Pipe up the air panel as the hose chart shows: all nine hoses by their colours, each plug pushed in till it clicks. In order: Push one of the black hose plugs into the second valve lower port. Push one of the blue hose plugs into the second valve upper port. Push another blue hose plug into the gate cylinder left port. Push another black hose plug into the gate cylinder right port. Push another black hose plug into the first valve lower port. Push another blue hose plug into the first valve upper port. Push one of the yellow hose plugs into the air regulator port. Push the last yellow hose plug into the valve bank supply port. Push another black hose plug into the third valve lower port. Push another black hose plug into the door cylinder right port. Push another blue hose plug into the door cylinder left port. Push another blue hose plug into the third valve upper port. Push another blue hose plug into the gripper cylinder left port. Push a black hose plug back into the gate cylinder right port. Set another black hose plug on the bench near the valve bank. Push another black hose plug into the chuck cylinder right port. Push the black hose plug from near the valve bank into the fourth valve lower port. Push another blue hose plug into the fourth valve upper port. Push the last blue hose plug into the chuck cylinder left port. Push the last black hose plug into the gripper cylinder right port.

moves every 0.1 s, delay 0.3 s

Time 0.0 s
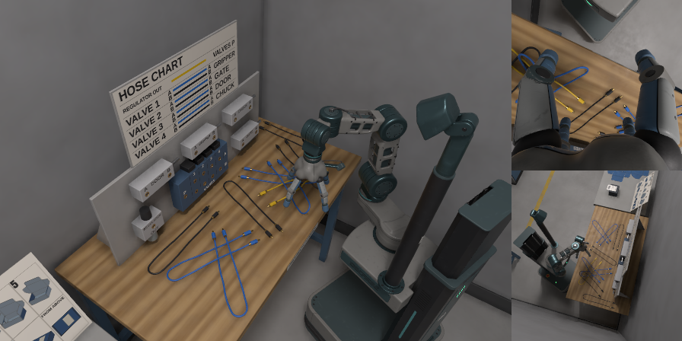C543 R551744481500600500419500441160t500407658i593500658m500593658r407500658e615688507

hold
R500498500
R500493500e500493500
R500486500e500485500
R500479500e500480500
R500474500e502478499
R500471500e503477499
R500473500e502477499
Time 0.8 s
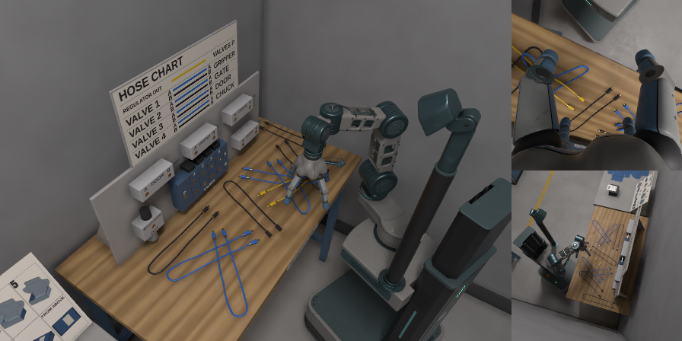C543 R551739481500600500419500441160t500407658i593500658m500593658r407500658e615683507

R500476500e499478500
R500477500e499478500
R500476500e499478500
R500476500e499478500
R500477500e498478500
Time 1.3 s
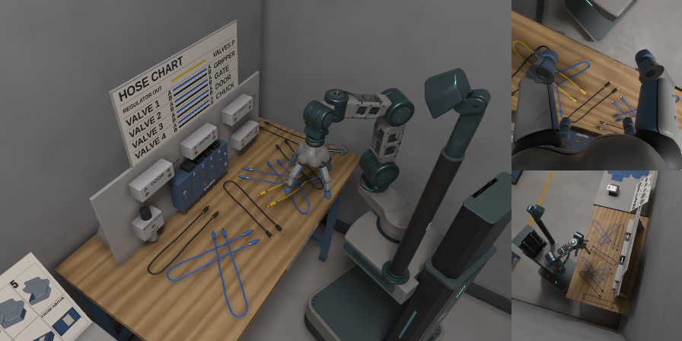C543 R551724481499600500419500441160t500407658i593500658m500593658r407500658e616670507

R501476500e499478500
R501476500e499478500
R500480500e497478501
R500486500e495481502
R500493500
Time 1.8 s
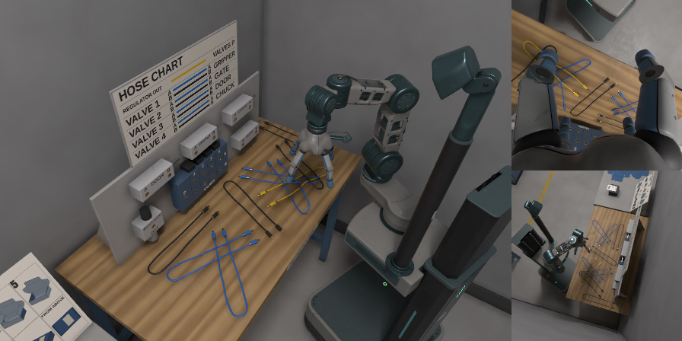C543 R551712481499600501419500441160t500407658i593500658m500593658r407500658e616657507

hold
hold
hold
hold
hold
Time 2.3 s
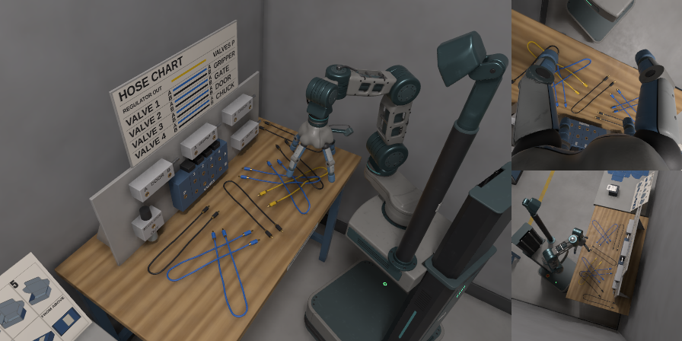C543 R551709481500600500419500441160t500407658i593500658m500593658r407500658e615653507

B500500504
B501500509
B502500516
B502500521
B502500526
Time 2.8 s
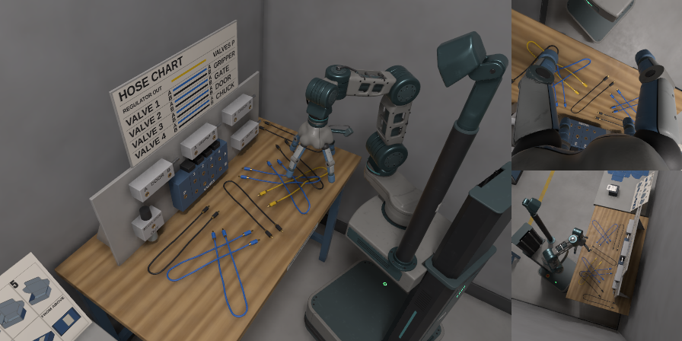C543 R550709480500600500420500440160t500407658i593500658m500593658r407500658e614653507

B503500531
B503500537
B504500542
R500500499 B504500546
B505500551
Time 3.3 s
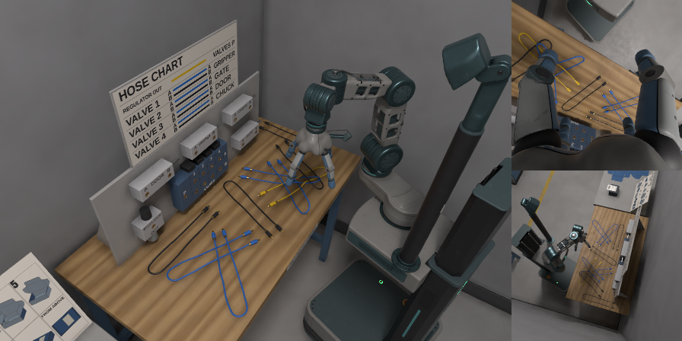C543 R548709469500600500428500431160t500407658i593500658m500593658r407500658e608653504

B505500555
B505500560
B506500563
B506500567
R500500500 B506500570
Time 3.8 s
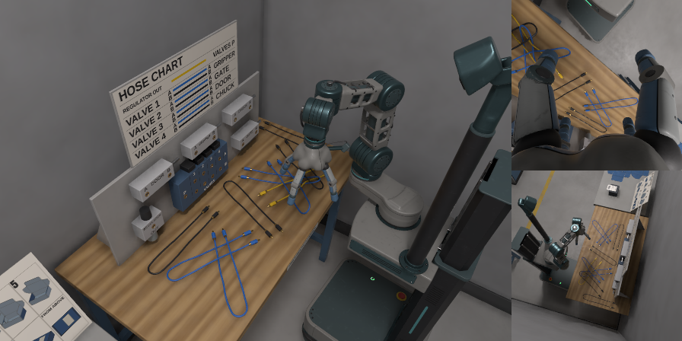C543 R546709450500600500444500417160t500407658i593500658m500593658r407500658e598653497

B507501573
B508501576
B507501579
B507501580
B508501582
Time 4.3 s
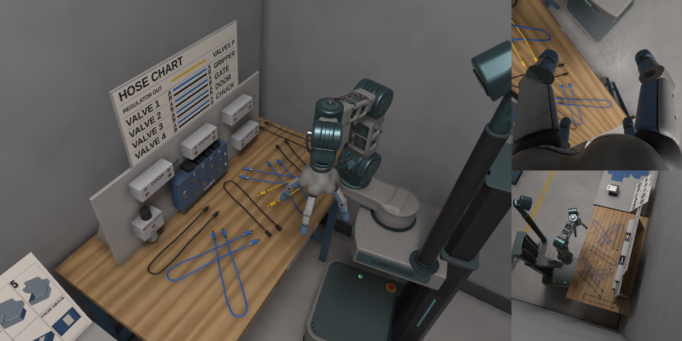C543 R549709428500600500466500406160t500407658i593500658m500593658r407500658e587653485

B508501583
B507501584
B507501584
B508501585
B508501584
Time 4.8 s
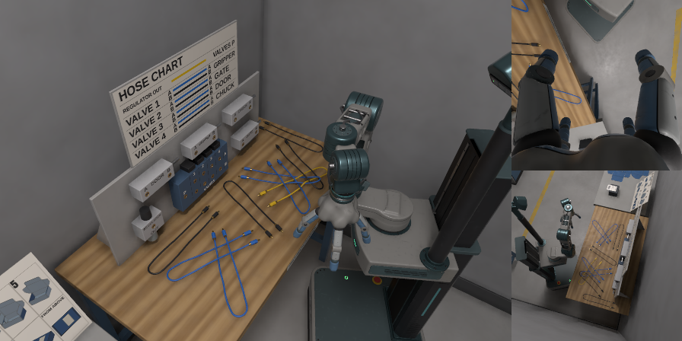C543 R560709402500600500497500400160t500407658i593500658m500593658r407500658e579653468

B508501583
R501499500 B507501582
B507501581
B507501579
B507501577
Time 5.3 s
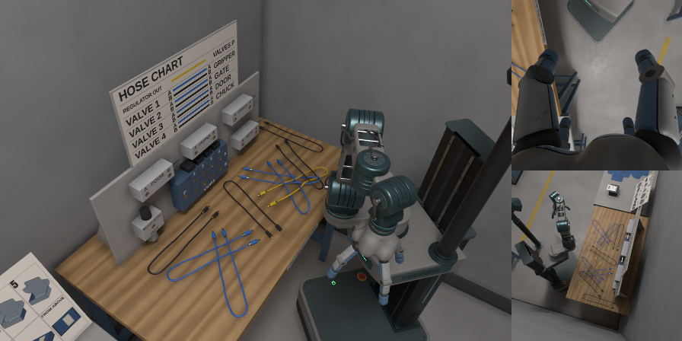C543 R582709378500600500533500405160t500407658i593500658m500593658r407500658e576653449

B507501574
R500500500 B507501571
B506501568
B505501565
B505501561
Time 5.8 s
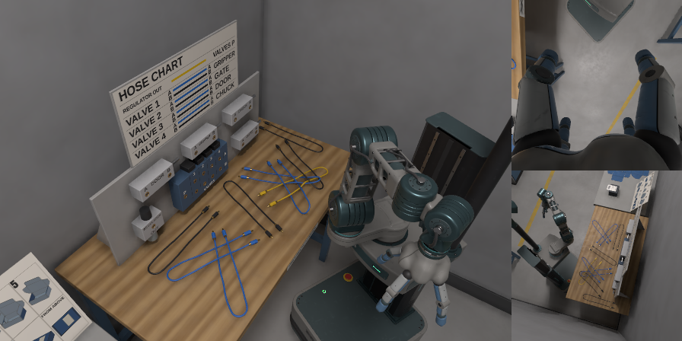C543 R605709365500600500558500419160t500407658i593500658m500593658r407500658e579653431

B505501557
B505501552
B505501548
B504501544
R499500500 B503501539
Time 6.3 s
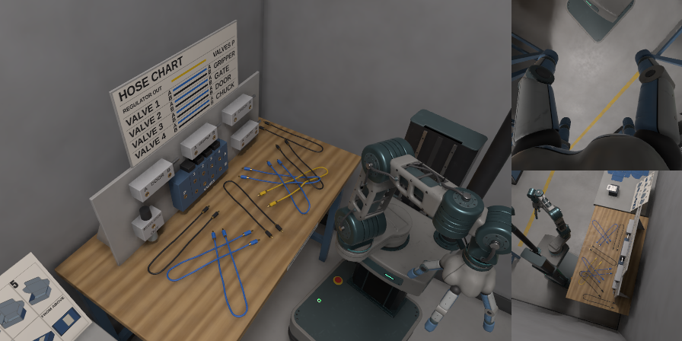C543 R623709361500600500574500432160t500407658i593500658m500593658r407500658e585653419

B502501534
B502501528
B502501523
B502500518
R499500500 B501500513
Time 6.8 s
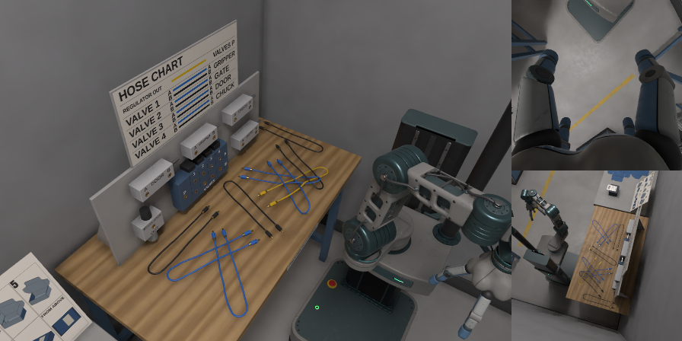C543 R636709360500600500583500444160t500407658i593500658m500593658r407500658e590653412

B500500507
hold
hold
hold
hold
